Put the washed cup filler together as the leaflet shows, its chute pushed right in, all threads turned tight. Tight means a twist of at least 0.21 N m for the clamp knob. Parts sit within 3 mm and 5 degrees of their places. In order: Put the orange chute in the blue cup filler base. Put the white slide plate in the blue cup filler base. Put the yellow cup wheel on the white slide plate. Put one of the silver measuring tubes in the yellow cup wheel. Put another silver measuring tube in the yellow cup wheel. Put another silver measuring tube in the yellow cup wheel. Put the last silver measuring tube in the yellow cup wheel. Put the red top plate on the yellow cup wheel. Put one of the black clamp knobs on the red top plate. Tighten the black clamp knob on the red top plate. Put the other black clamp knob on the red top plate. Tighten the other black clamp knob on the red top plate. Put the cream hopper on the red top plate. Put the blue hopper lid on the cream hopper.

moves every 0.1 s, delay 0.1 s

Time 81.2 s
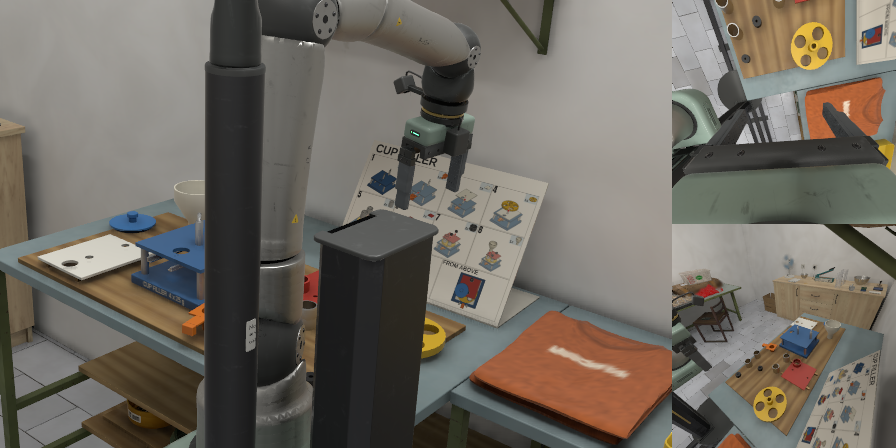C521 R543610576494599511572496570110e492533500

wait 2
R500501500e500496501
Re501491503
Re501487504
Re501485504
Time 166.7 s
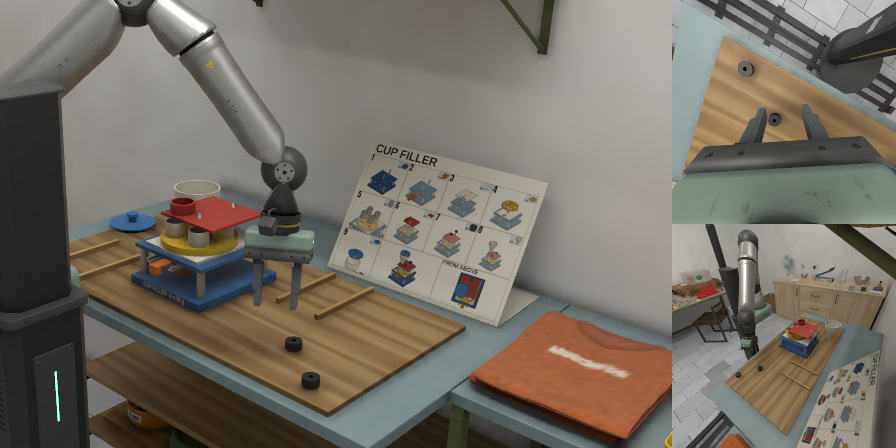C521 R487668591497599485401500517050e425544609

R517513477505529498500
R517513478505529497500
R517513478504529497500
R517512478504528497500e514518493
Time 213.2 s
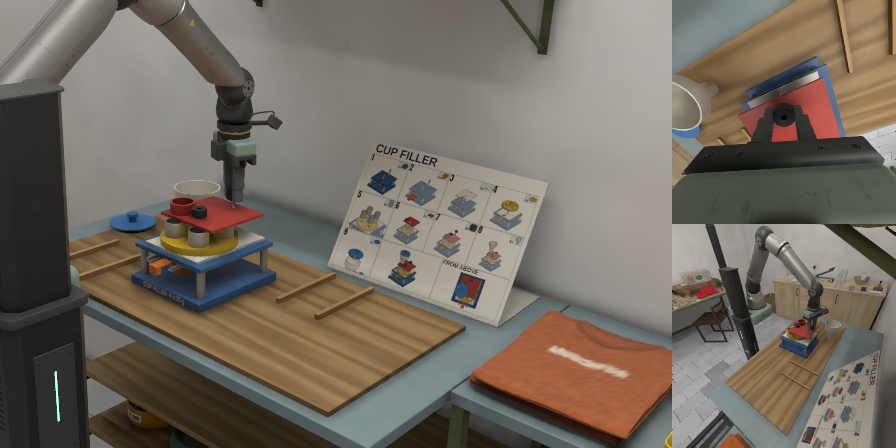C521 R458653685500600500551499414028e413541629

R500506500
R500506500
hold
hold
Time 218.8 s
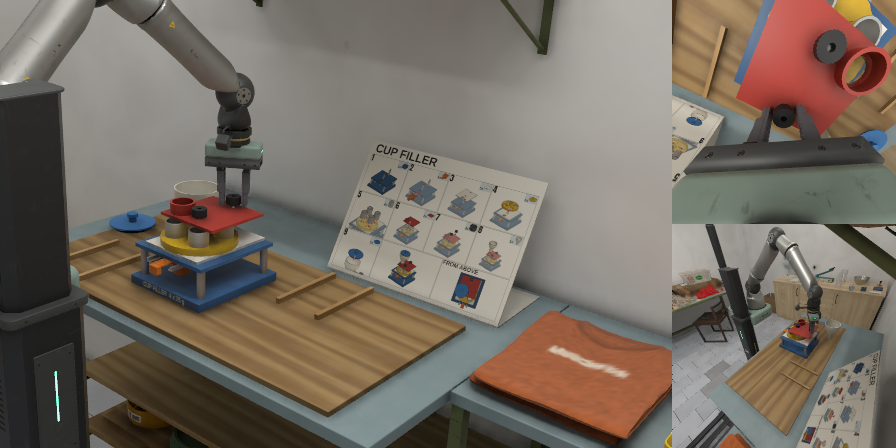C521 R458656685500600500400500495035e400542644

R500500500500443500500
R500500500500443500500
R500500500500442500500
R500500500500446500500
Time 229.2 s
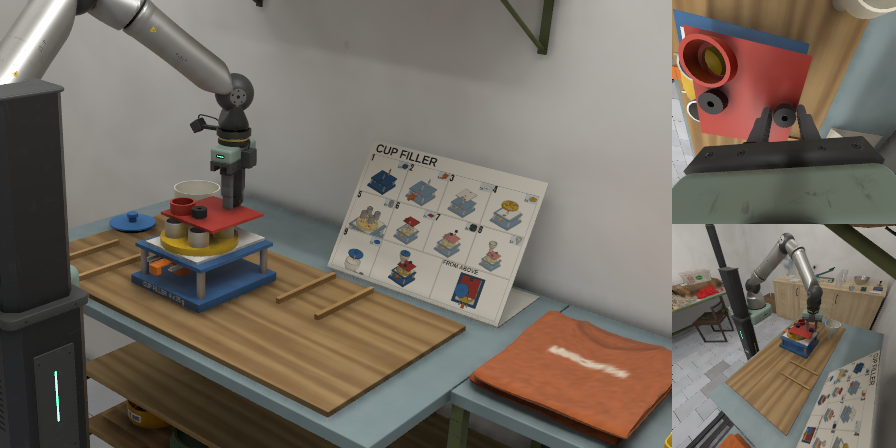C521 R458656685500600500527500596036e389547657

R500500500500443501500
R500500500500443501500
R500500500500443500500
R500500500500443500500
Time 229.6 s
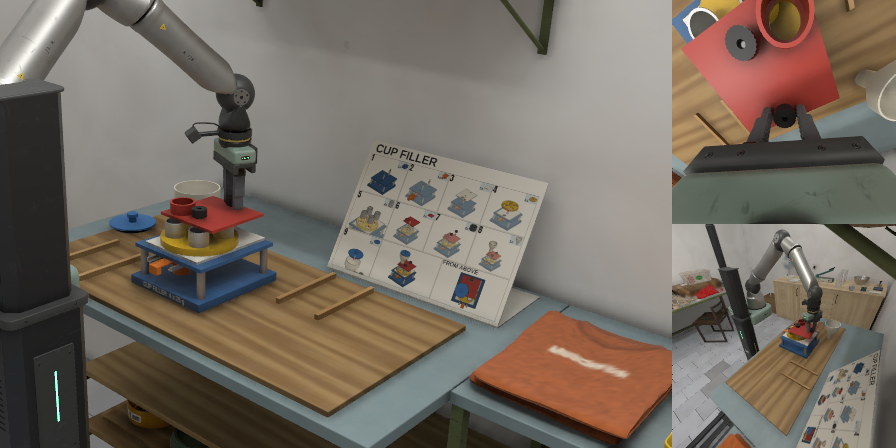C521 R458656685500600500442500582036e395544650

R500500500500443500500
R500500500500443500500
R500500500500442500500
R500500500500442500500
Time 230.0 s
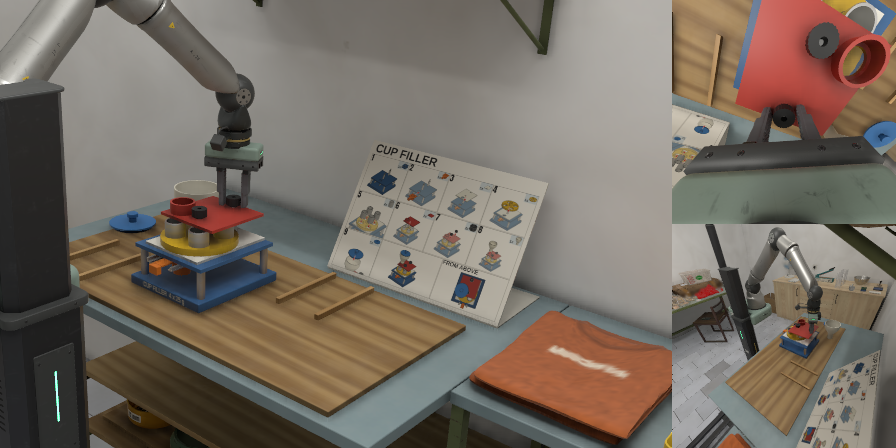C521 R458656685500600500400500507036e400542644

R500500500500443500500
R500500500500447500500
R500500500500468500500
R500500500500493500464
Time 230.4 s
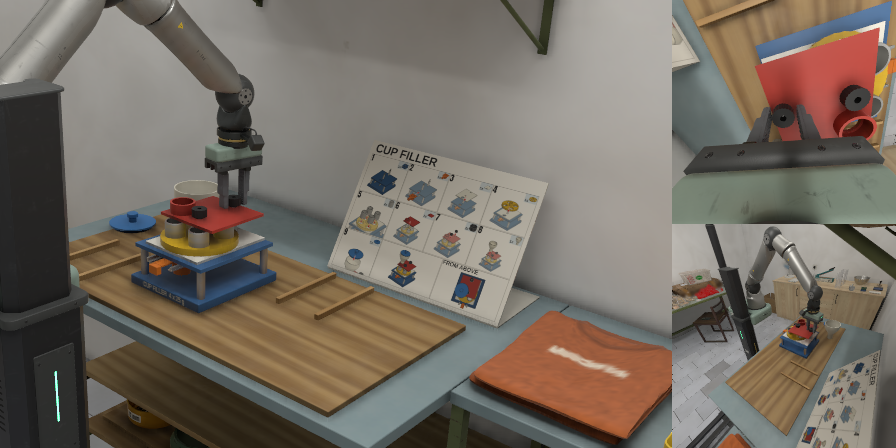C521 R458657685500600500430500428036e406541638

R500500500500523500500
R500500500500547500500
R500500500500556500500
R500500500500557500500
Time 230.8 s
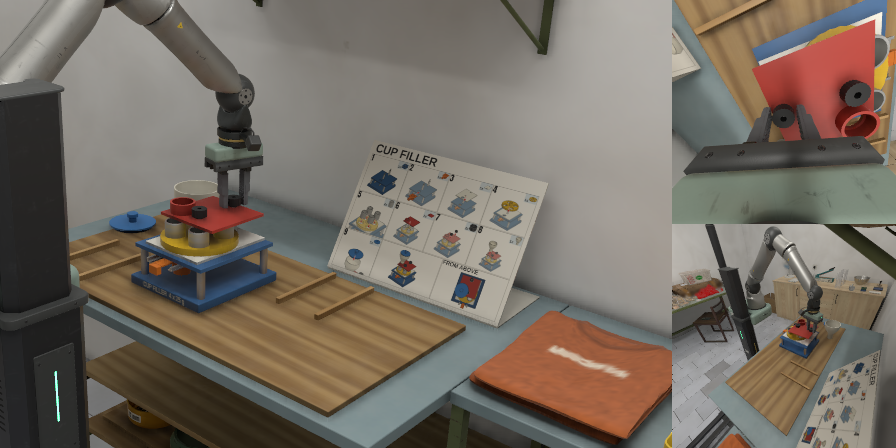C521 R458656685500600500413500450036e404541640

R499500500500558500500
R499500500500558500500
R500500500500557500500
R500500500500557500500
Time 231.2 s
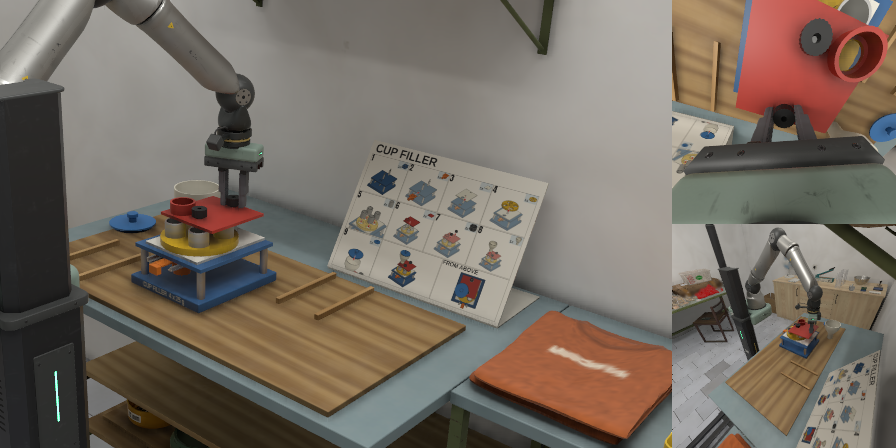C521 R458657685500600500407500536029e398543646

R500500500500558500500
R500500500500557500500
R500500499500558500500
R500500499500558500500
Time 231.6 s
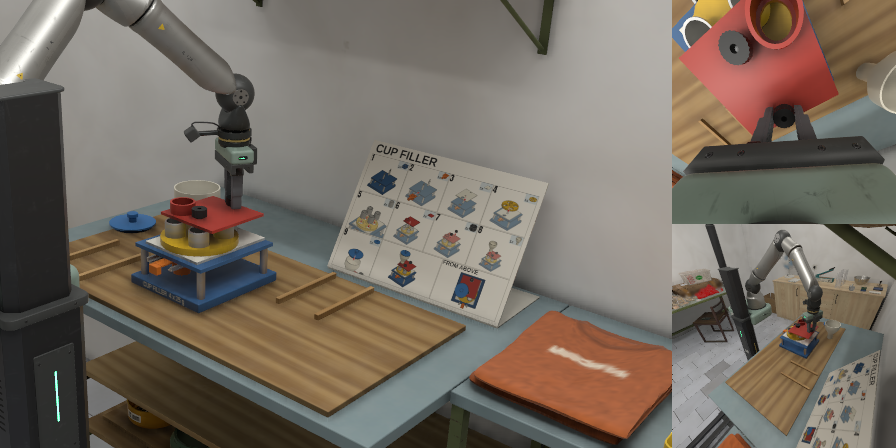C521 R458657685500600500469500595029e393545652

R500500499500557500500
R500500499500557500500
R500500499500558500500e485513518
R500500498500558500500
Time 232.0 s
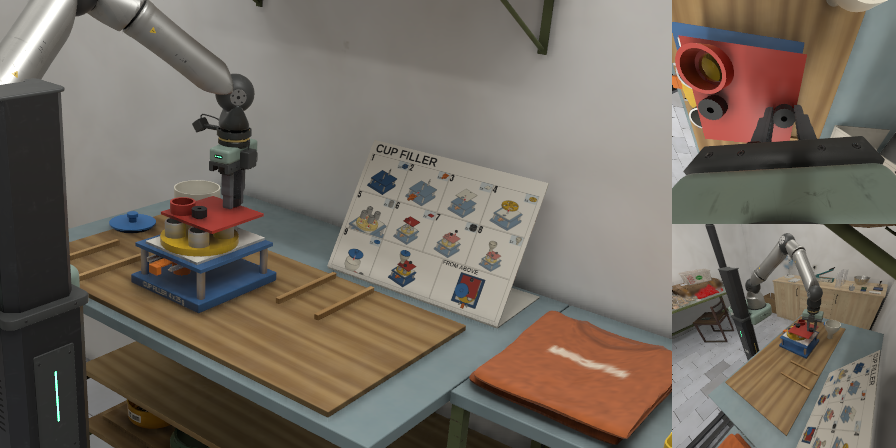C521 R458657686500600501555500584029e387549659

R500500498499557500500
R500500498499557500500
R500500498499558500500
R500500498499558500500
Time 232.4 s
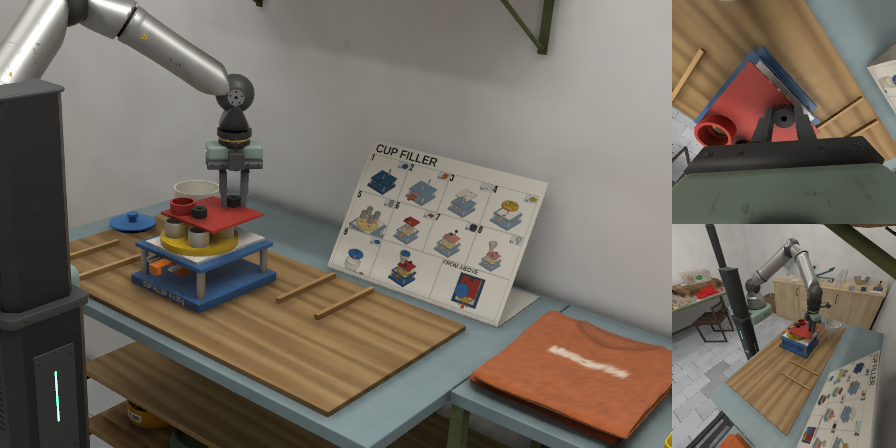C521 R458657686500600501599500510029e381555666

R499500498499558500500
R499500498499553500500
R499500498499532500500
R499500498499511500500
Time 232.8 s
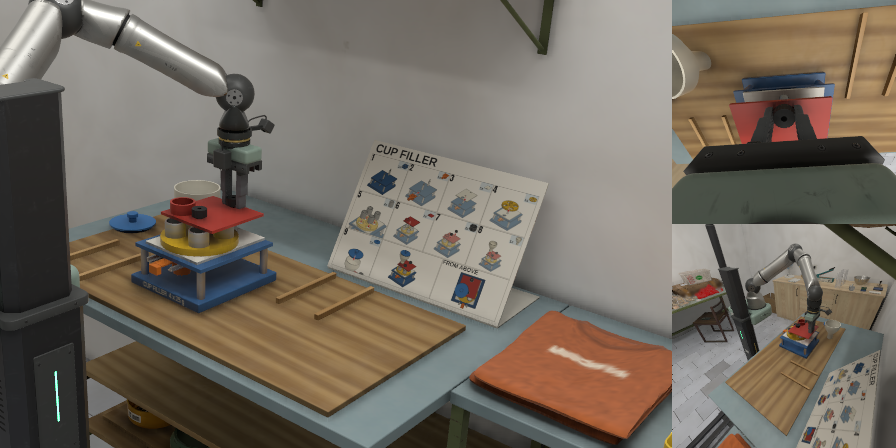C521 R459657686501600500572500431028e376562671

hold
hold
R499500498499475500510
R499500498499450500507
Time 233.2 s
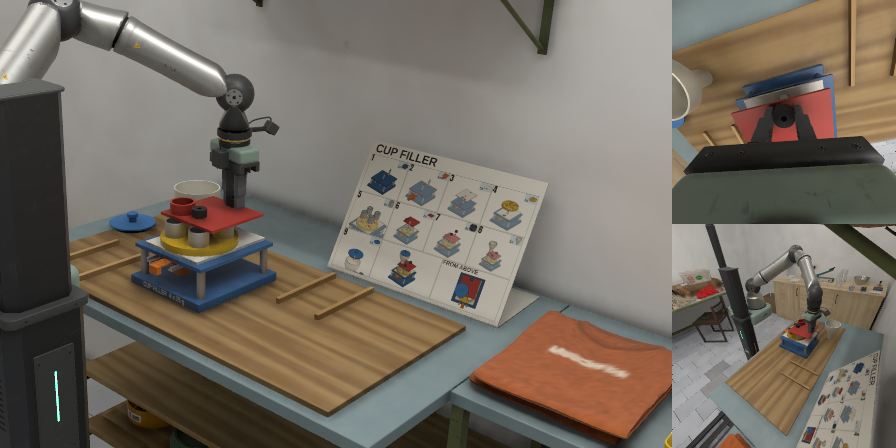C521 R459657686501600500565500424029e376562672

R499500499500442500500
R499500500500442501500
R500500500499442500500e510488488
R501500500500442500500
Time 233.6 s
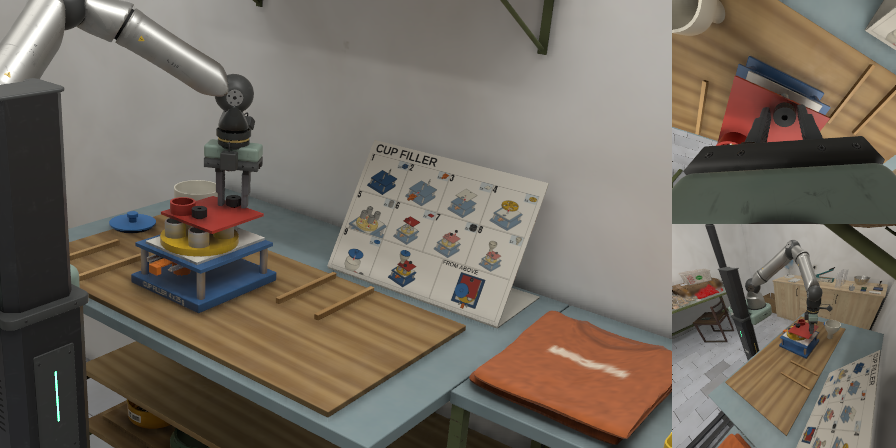C521 R458657685500600500600500496037e380555666

R500500500500443500500
R500500499500443500500
R499500500500442500500
R500500500500443500500
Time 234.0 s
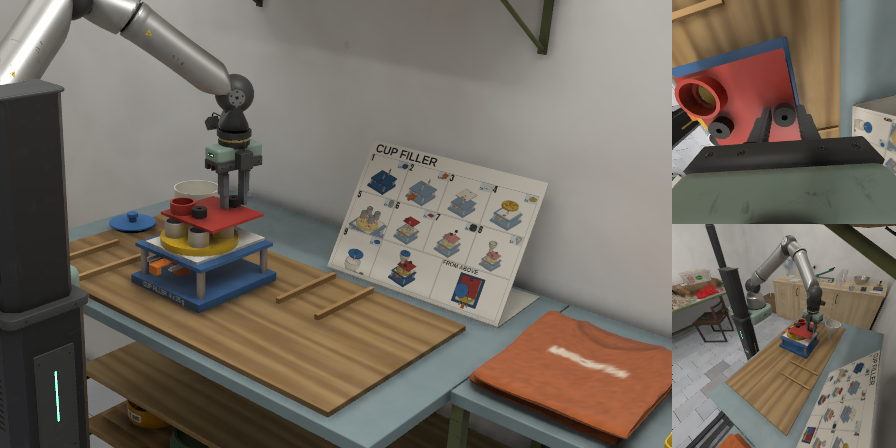C521 R458657685500600500566500575036e386550660

R500500500500443500500
R500500500500442500500
R500499500500443500500
R500500500500443500500
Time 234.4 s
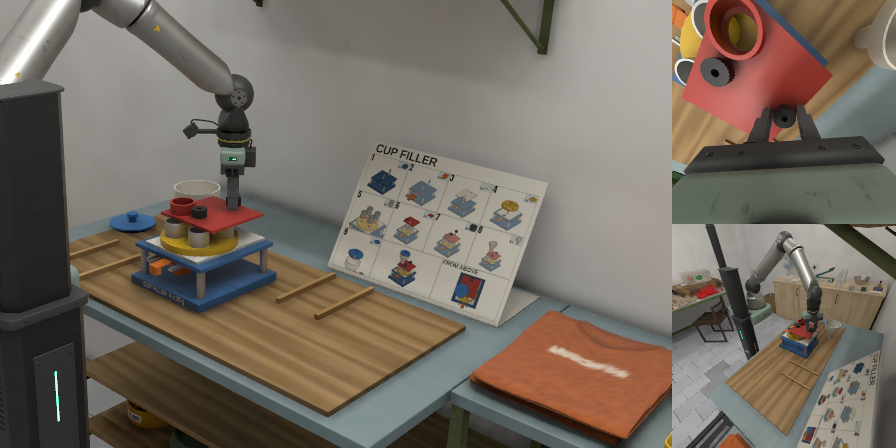C521 R458657685500600501483500599036e391545653

R500500500500442500500
R500500500499443500500
R500500500499443500500
R500500500500443500500
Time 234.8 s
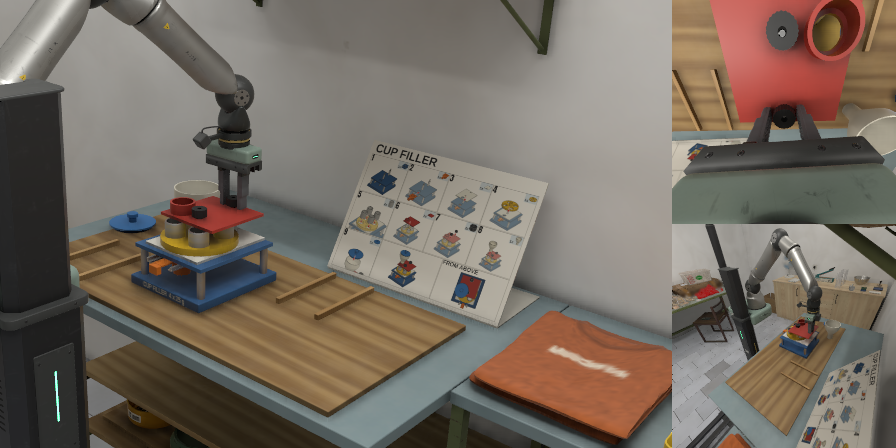C521 R458657685500600500413500549036e397543647

R500500499500443501500
R500500500500443500500
R500500501500443500500
R500499500500446500500
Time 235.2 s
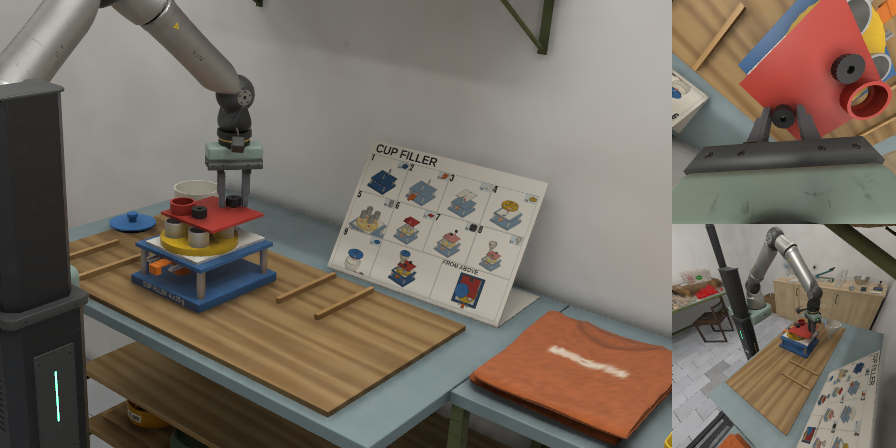C521 R458657685500600500407500463036e403542641

R501499500500467500500
R500500500500494500464
R500501500500523500500
R499501499500545500500
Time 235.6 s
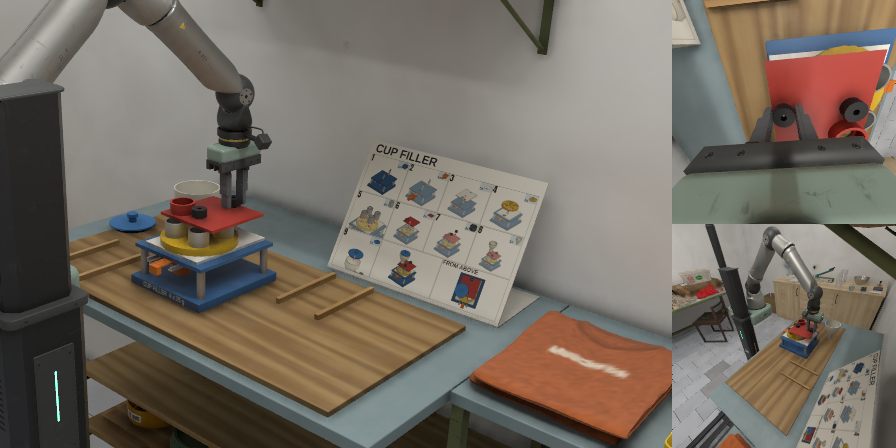C521 R458657685500600500436500423028e406541638

R499501499500555500500
R499501499500557500500
R499501499500557500500
R499501499500556500500
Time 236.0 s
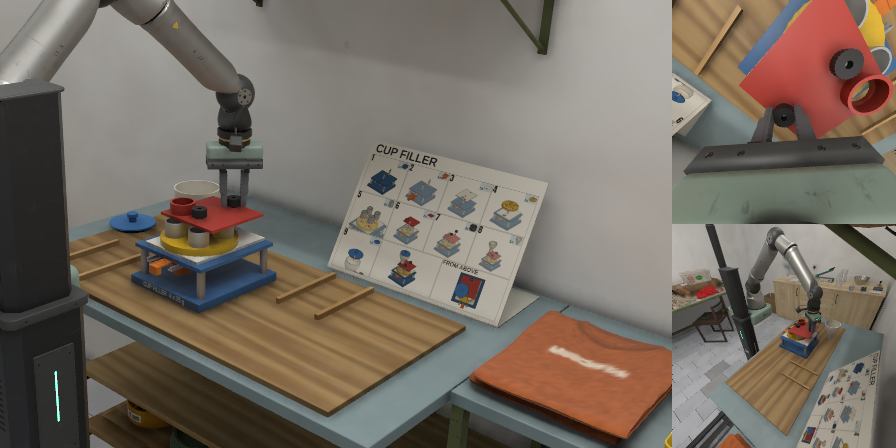C521 R458657685500600500401500490028e401542643

R499501499500556500500
R500501499500556500500
R500501499500556500500
R500501499500557500500
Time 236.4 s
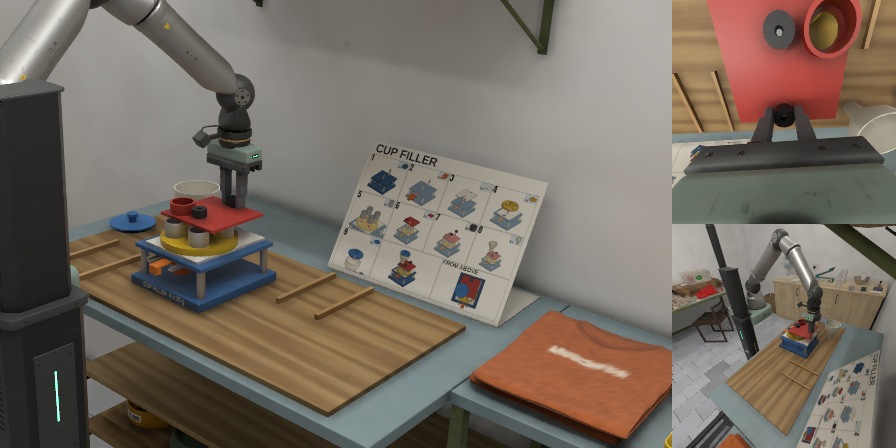C521 R458657685500600500427500568028e396544649

R500501499500557500500
R500501499500556500500
R500501499500556500500
R500501499500556500500
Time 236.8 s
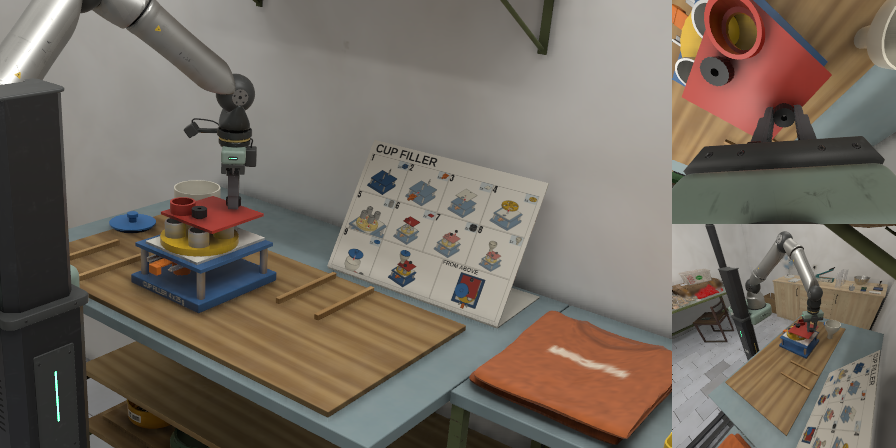C521 R458657685500600500505500600028e390547655

R500501499500557500500
R500501499500557500500
R500501499500556500500
R500501499500556500500e485515517
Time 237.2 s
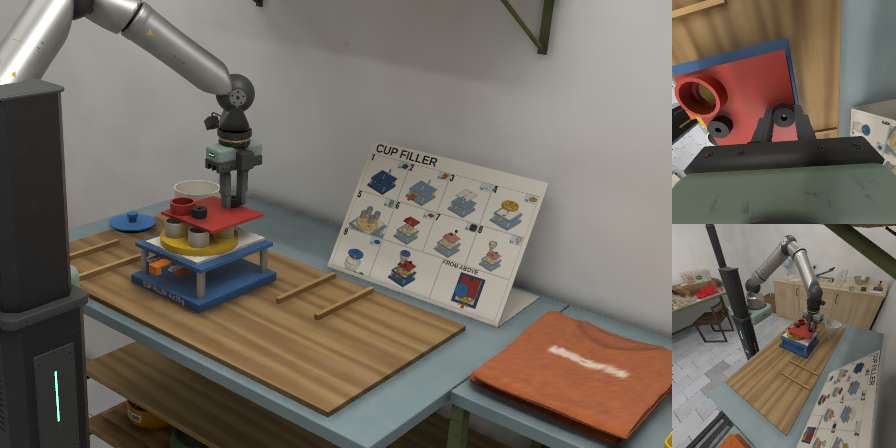C521 R458657685500600500579500561028e385551661

R500501499499556500500
R500501499499556500500
R500501499499556500500
R499501499499552500500
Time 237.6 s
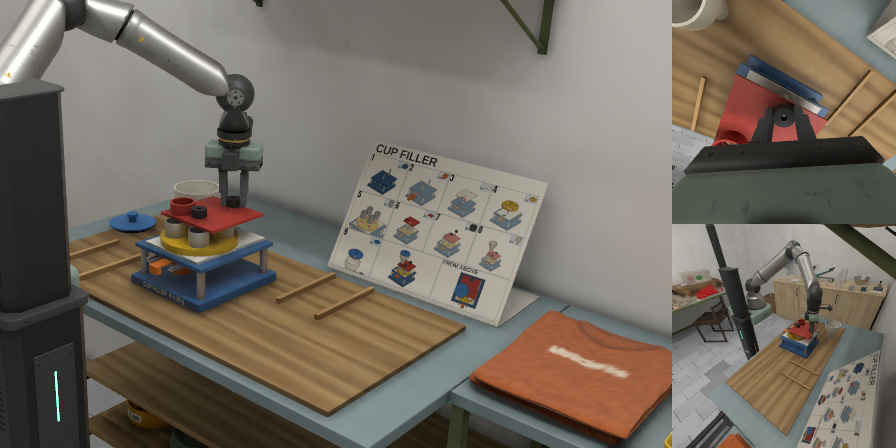C521 R458657686500600501598500480028e379557668

R499501499499532500500
hold
hold
R499501499499501500500
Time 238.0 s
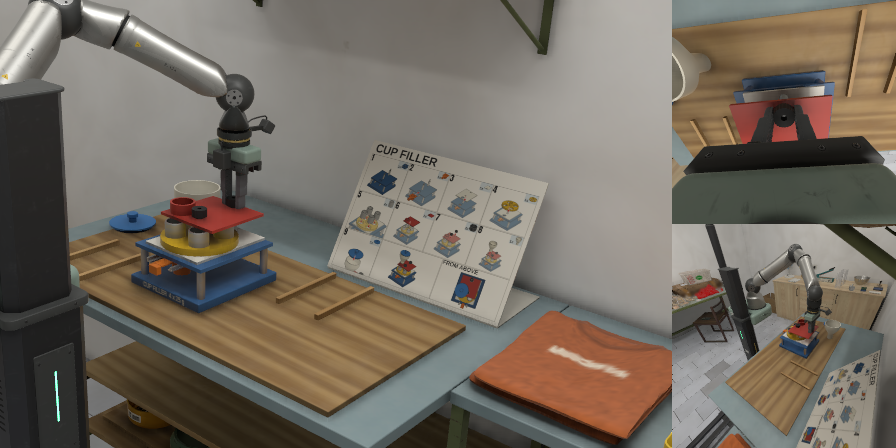C521 R458657685500600500577500436028e377561671

hold
R499501499500502500500
R499501499500508500500
R499501499499515500500
R499501499499518500500
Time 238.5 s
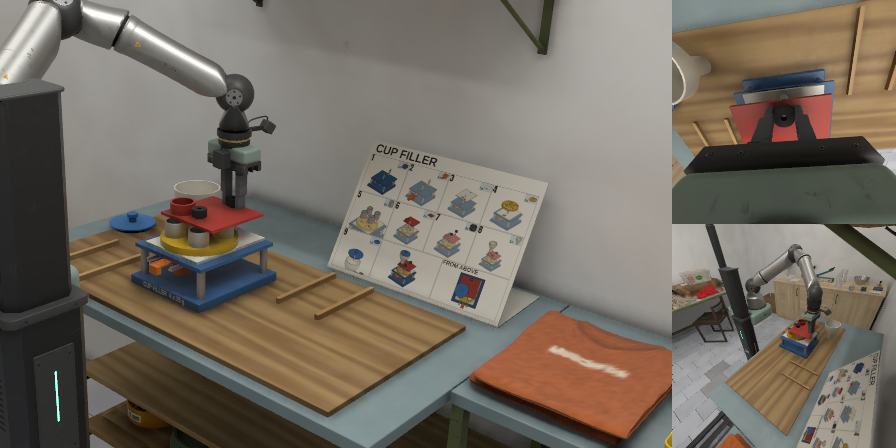C521 R458657685500600500573500432028e376562672

R499501499500518500500
R499501499500512500500
hold
hold
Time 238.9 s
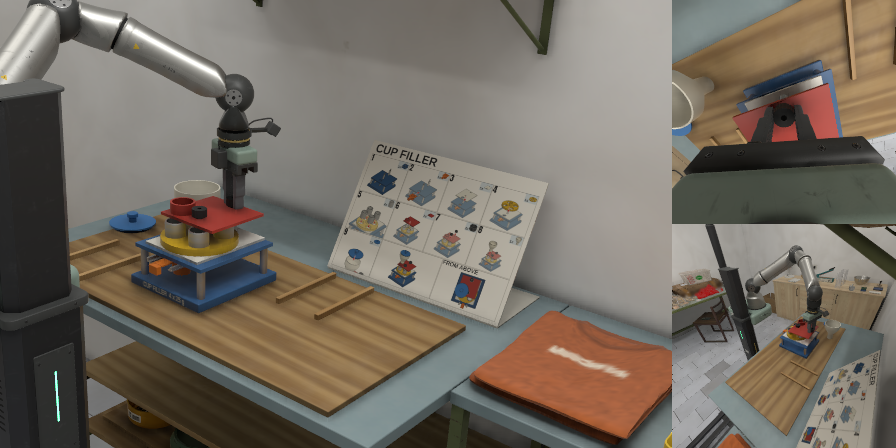C521 R458657685501600500557500418028e375563673

R499500499499502500510
R499500499499502500508
hold
hold
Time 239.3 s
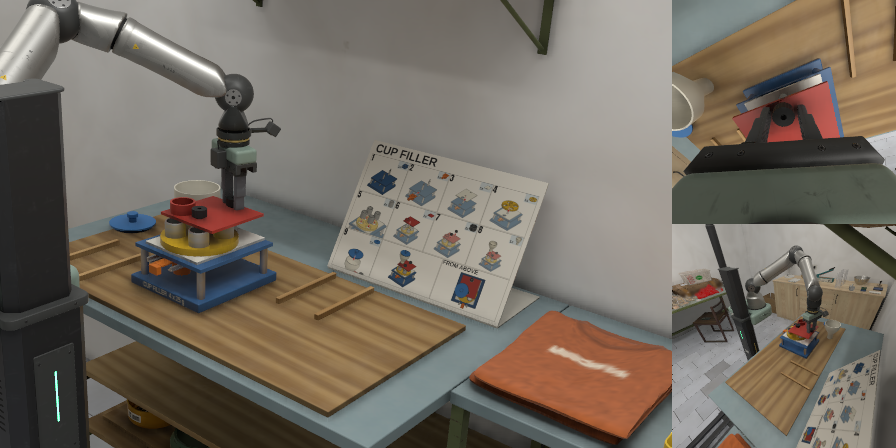C521 R458657685501600500555499417036e375563673

R500499500
R500488500
R500478501501499500500
R498479504502498499500
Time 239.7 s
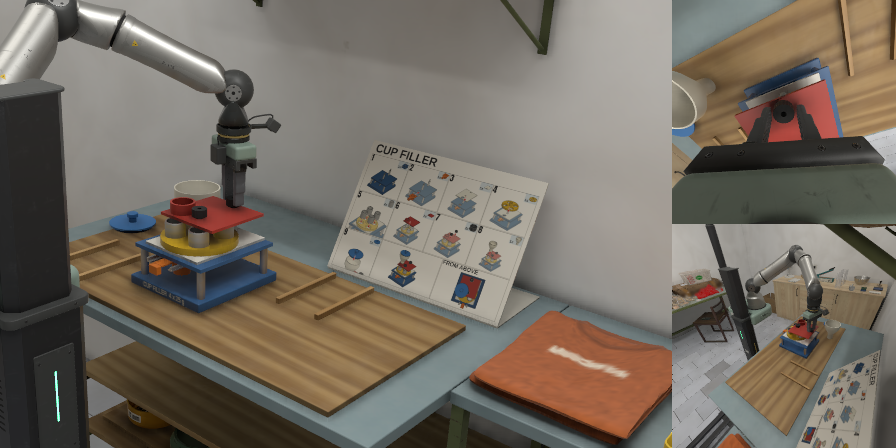C521 R458653685501600500555499417036e375563672

R495486508503496496540
R488493518505493492540
R481497530508489489540
R476500540512485486535e464485492
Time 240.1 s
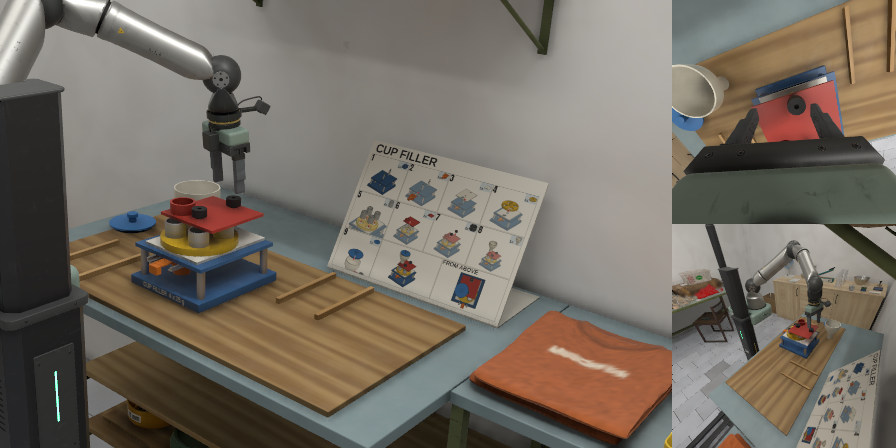C521 R454648691509599507562500422085e369557670

R472501546515483484500e466482487
R469501547517483485500e476479482
R468501547518483486500e489478480
R471502543517484488500e499481483
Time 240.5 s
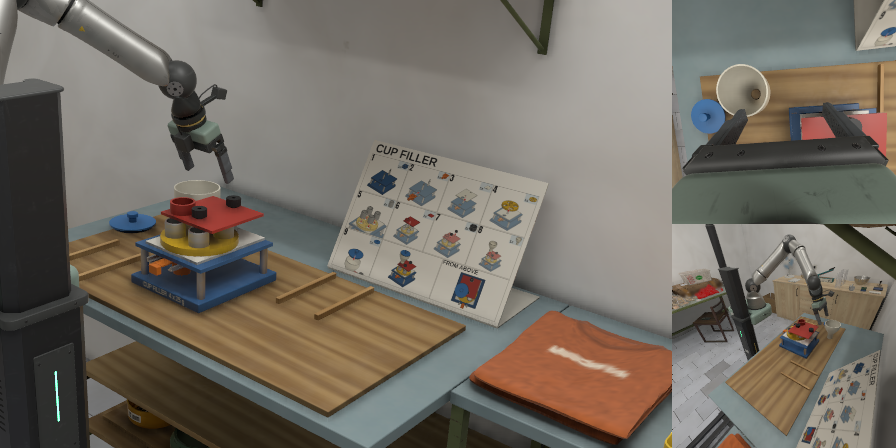C521 R441648712525590535580501440110e355549664

R474504536515486490500e502491492
R484509525512489493500
R493513515508493496500
R499517510505496498500
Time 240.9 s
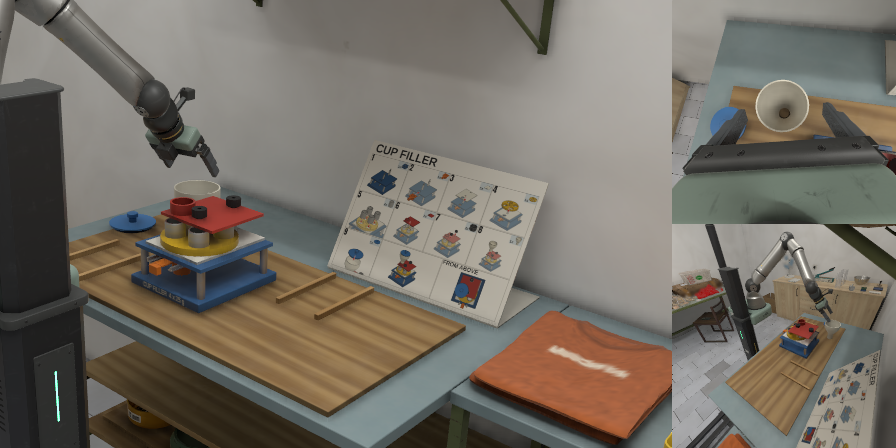C521 R432651725528578557590500456110e354546661

R502517507
R502511504
hold
hold
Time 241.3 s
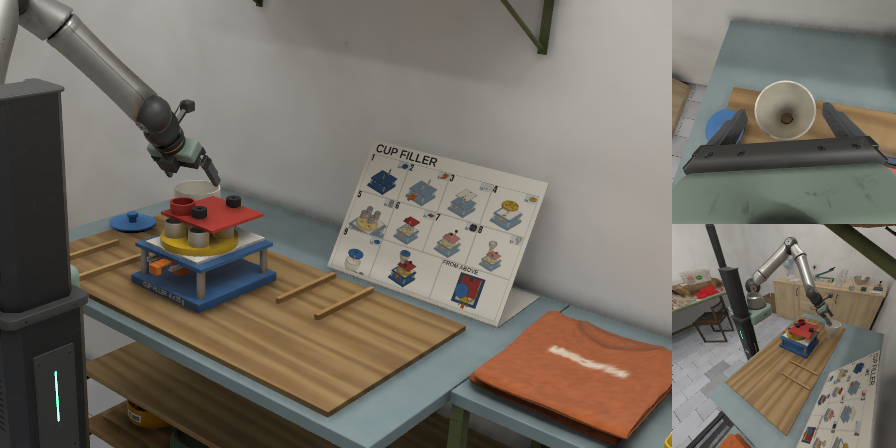C521 R432657728527576559591500459110e354552666

hold
R503511504
R505521507
R505524508
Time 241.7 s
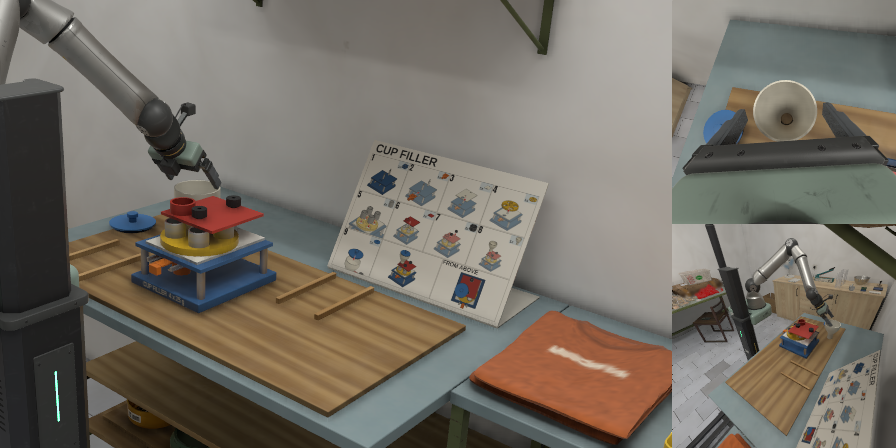C521 R433660729527576559591500459110e354554668

R504521507
R503517506
R502513505
R501506502
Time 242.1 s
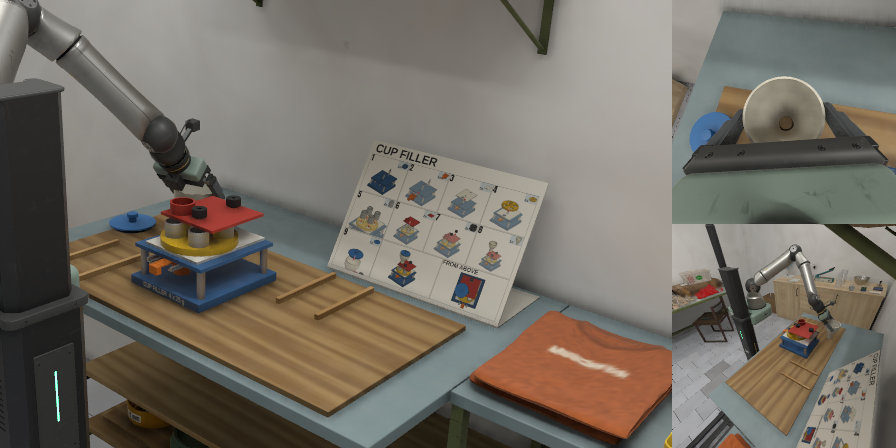C521 R434669732527576559591500459110e356562674

R501502500
hold
R500500500
R500500500500500500460
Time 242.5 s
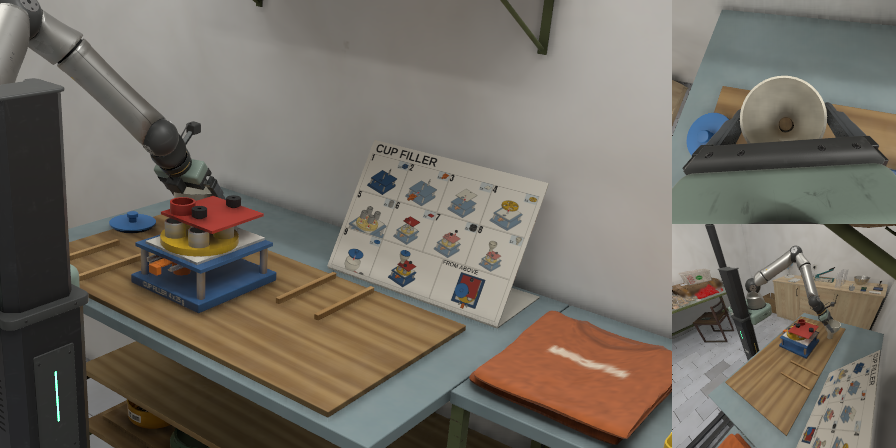C521 R435670732527576560591500459110e356564675

R500500500500500500460
R500500500500500500460
R500500500500500500490
R500498500500500500490
R500488500500500500490
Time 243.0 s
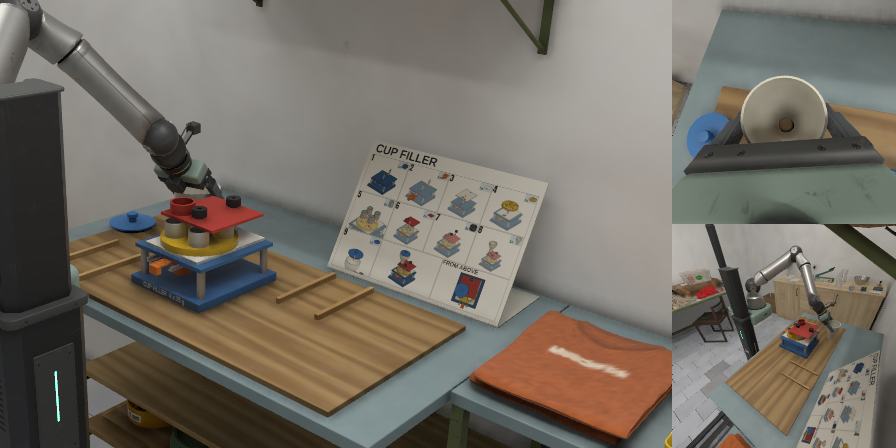C521 R435670732527576560591500459102e356564675

R500477499
R501469497500499500500
R502466493500497500500e502474482
R505462485500496500500
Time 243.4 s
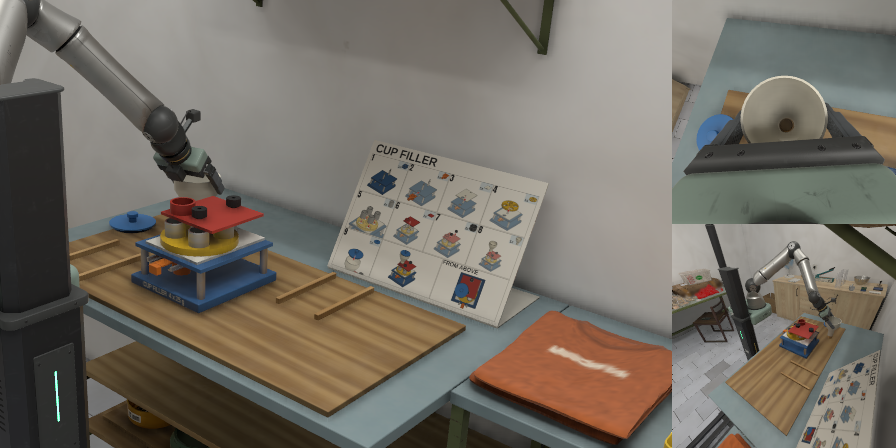C521 R435661732527576560591500459102e357557670

R506460479500494500500
R507459474500493501500
R508459473500492500500
R508459472500492500500
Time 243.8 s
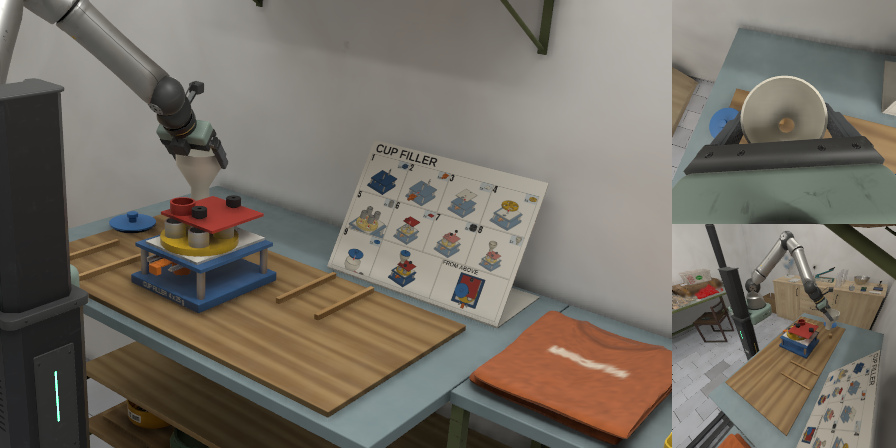C521 R437644723522576562594500467102e360543658

R509461469500492500500e507476469
R511463466500492500500e507480471
R511468464500492500500
R512476461500492501500
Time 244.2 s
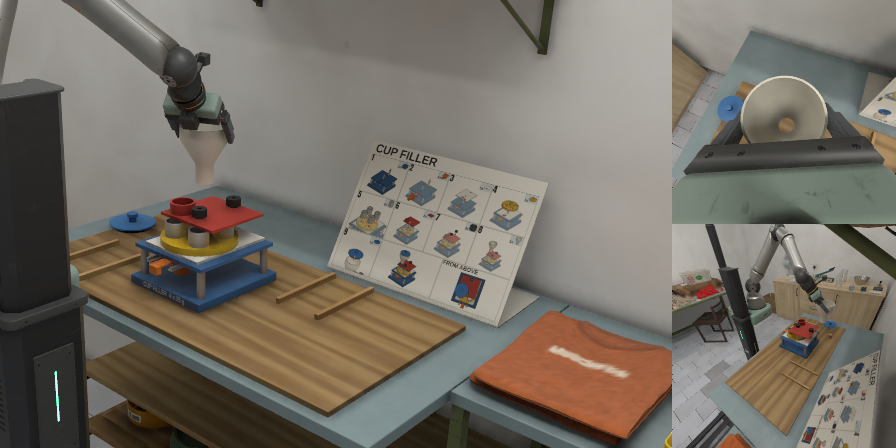C521 R441626709514575564598499479102e363531644

R513484459500492501500
R514493456500492500500
R514499453499492500500
R515502452499492500500
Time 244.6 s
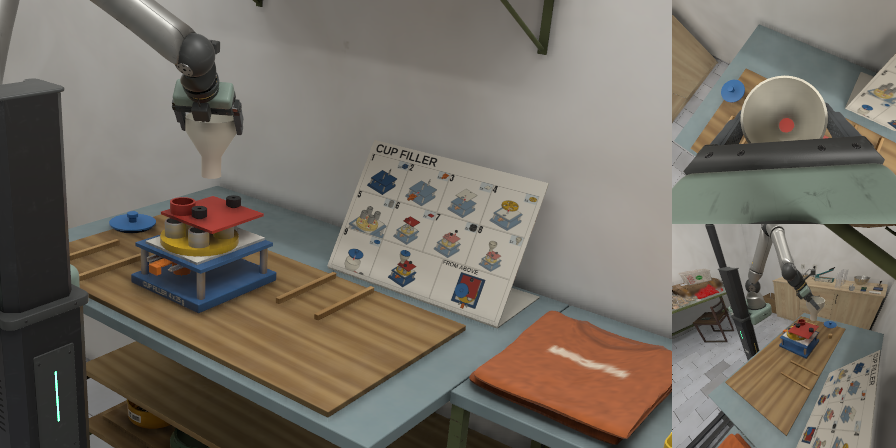C521 R447619691506575566600500491102e369526634

R515503453500492500500
R515504454500493500500
R514504456500494500500
R511504464500494500500
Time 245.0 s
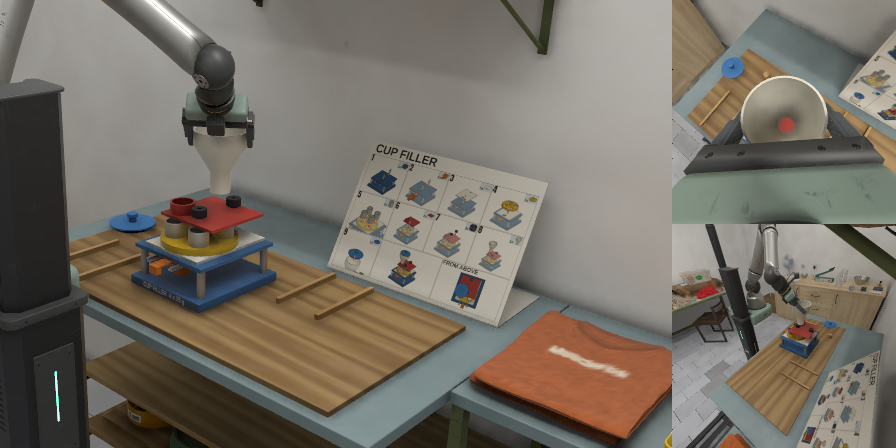C521 R454620670498575566600500503102e379526631

R508503474500496500500
R504506485499498500500
R501509494
R500507499
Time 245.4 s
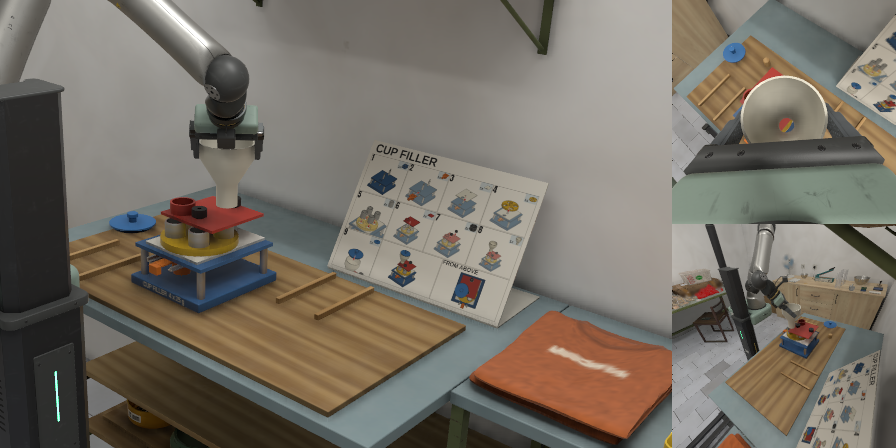C521 R458622657494576565600500509102e386528631

hold
hold
hold
R492500508e493499502
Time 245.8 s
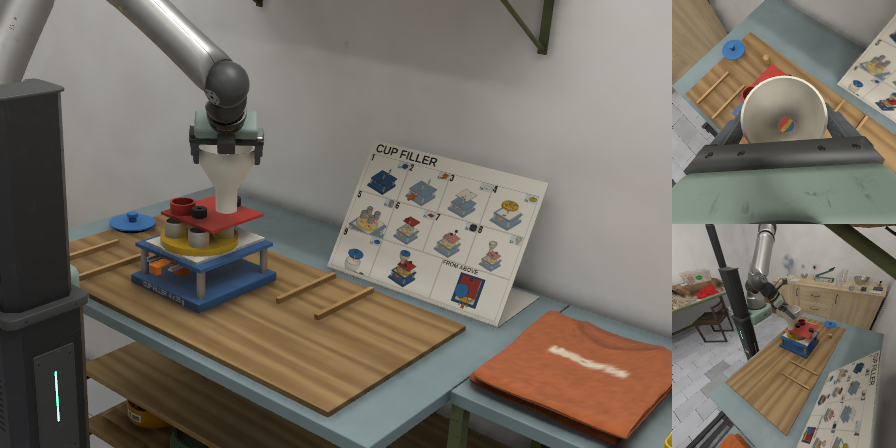C521 R458624657494576565600500509102e387529632

R482500516
R472501524500499500500
R467501528
R465501529
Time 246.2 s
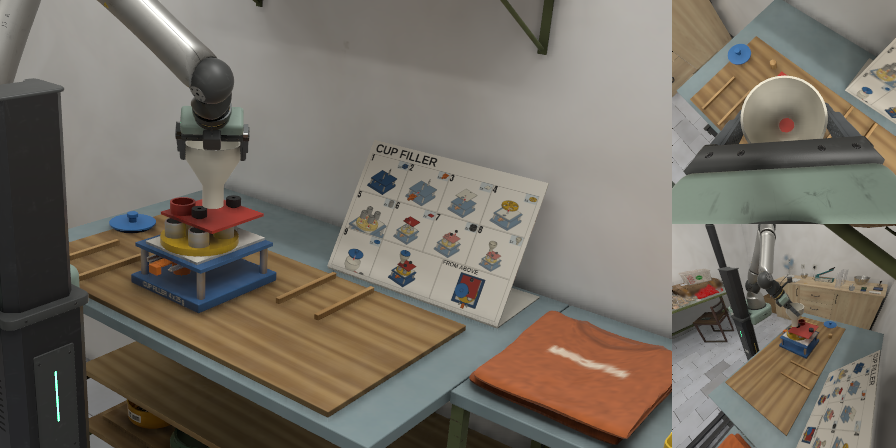C521 R448624665494576565600500510102e381527631

R468501527
R476501520
R484501514
R490501508
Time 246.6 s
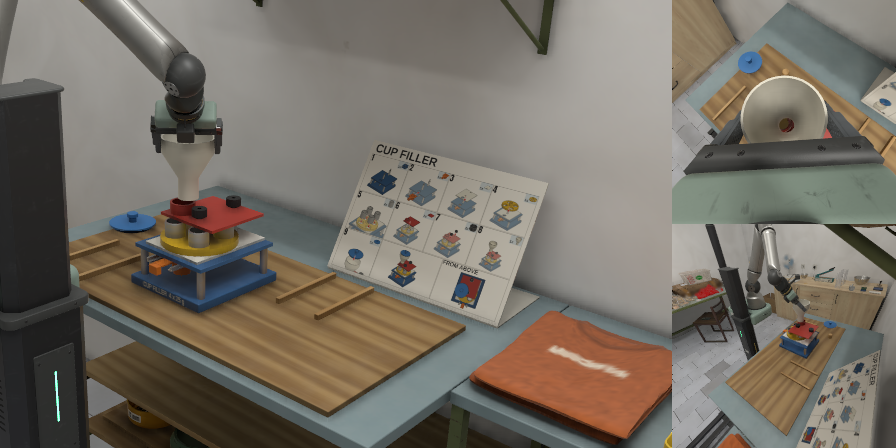C521 R436625675494576565600500510102e372523626

R495502504
R498503501
R499503500
R500504500
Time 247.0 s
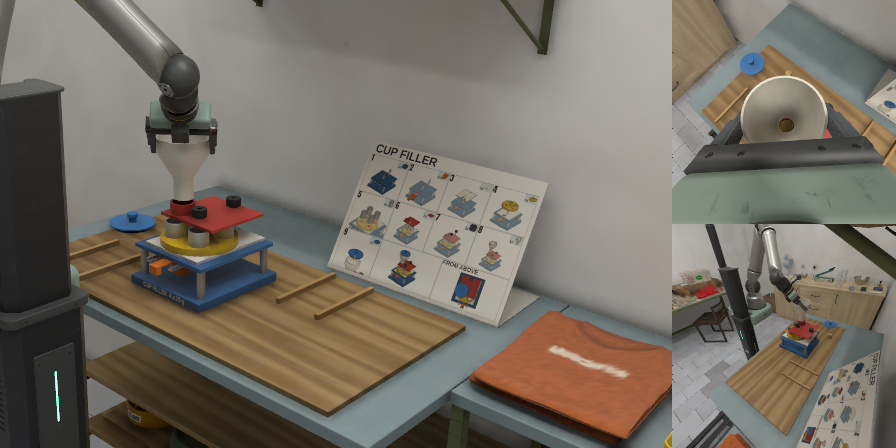C521 R434626677494576565600500510102e370522625

R500505500
R500506500
R500506500
hold
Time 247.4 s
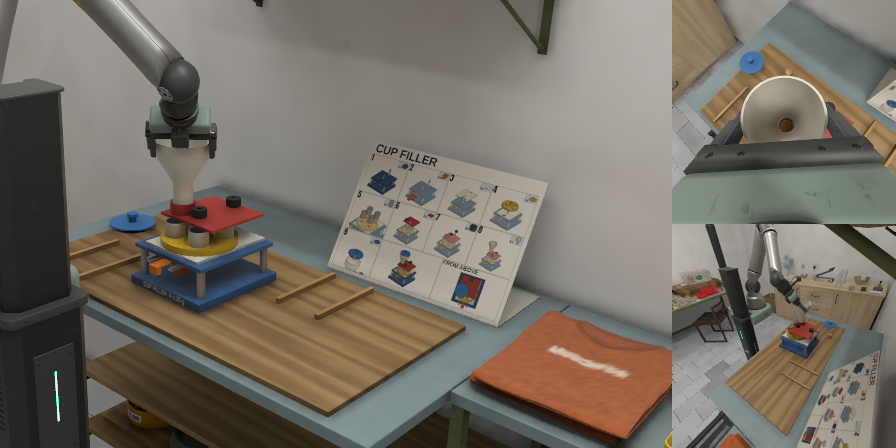C521 R434628677494576565600500510102e371523628

hold
hold
R500506500
R500511500
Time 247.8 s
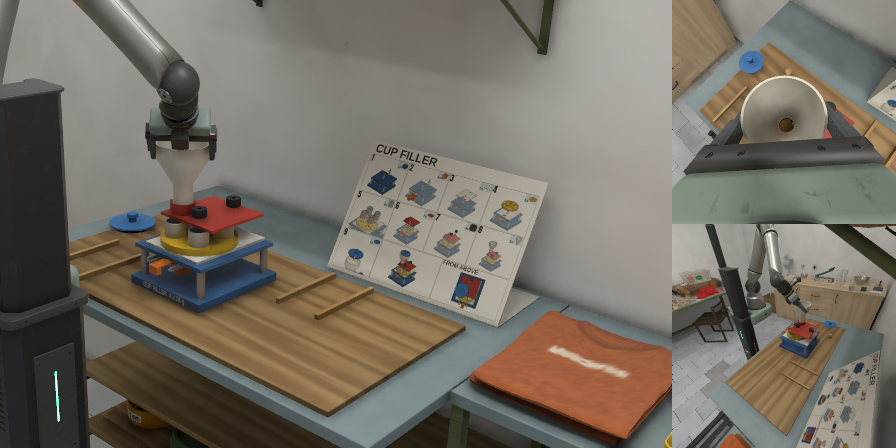C521 R434629677494576565599500510102e371524628

R500510500
R500507500
hold
R500501500500500500510
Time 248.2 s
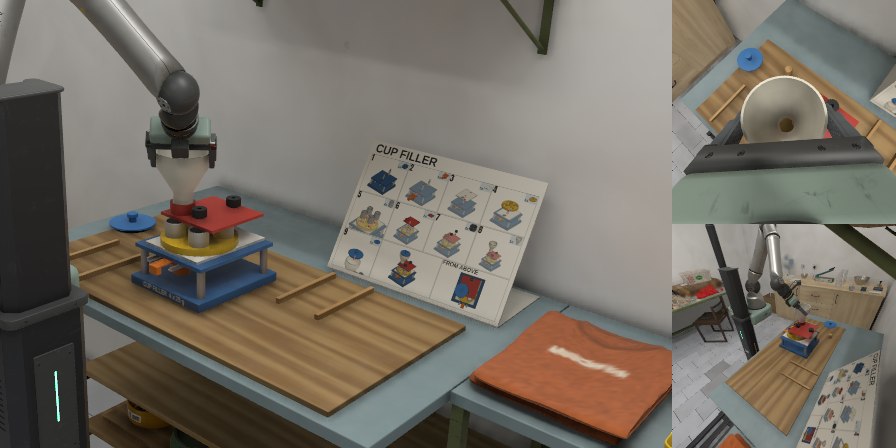C521 R434633677494576565600500510102e373526632

hold
hold
hold
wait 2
R501489495
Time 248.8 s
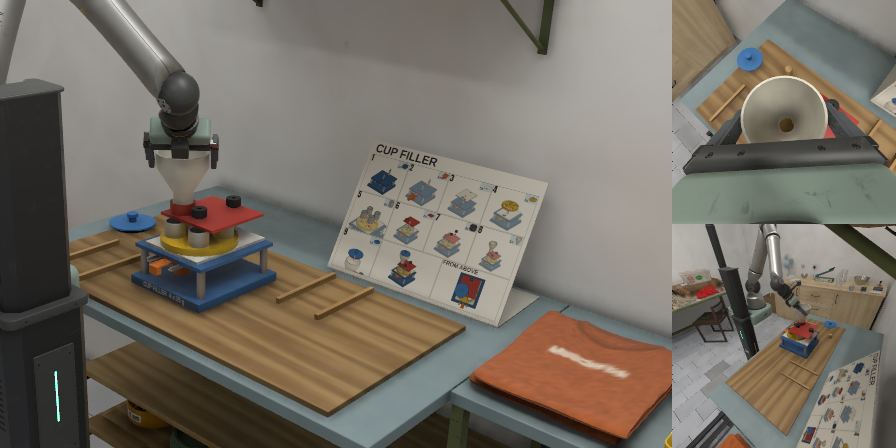C521 R434633677494576565600500510110e373526632

R501477490
R501471488
R500472491e490488469
R497480499500501500500
